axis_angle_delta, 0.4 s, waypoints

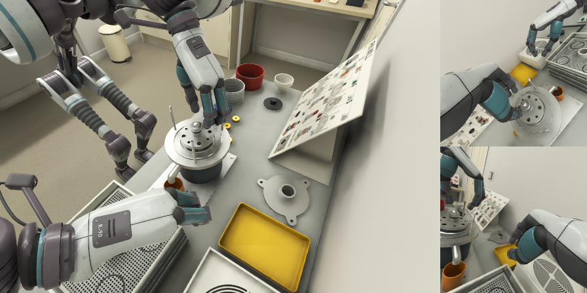R 857 -357 180, 15 46 -88, 69 58 43, 15, tips 21 40 153, 30 75 154, 6 75 154. L 763 -148 221, 0 0 -100, -94 33 0, 41, tips 21 -27 154, 33 -88 155, 9 -88 155. Base. Camera 978 -442 540, -31 55 -77, 86 50 1

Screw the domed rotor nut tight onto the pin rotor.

right position: 0.0 0.0 0.0; thumb: 0.0 0.0 0.0; index: 0.0 0.0 0.0; middle: 0.0 0.0 0.0
left position: 0.0 -1.4 0.1; rotation: 0.01 -0.02 1.00 19.9; gripper: 3.8; thumb: 0.0 -0.1 0.0; index: 0.0 0.1 -0.1; middle: 0.0 0.1 0.0
base: 0.0 0.0 0.0
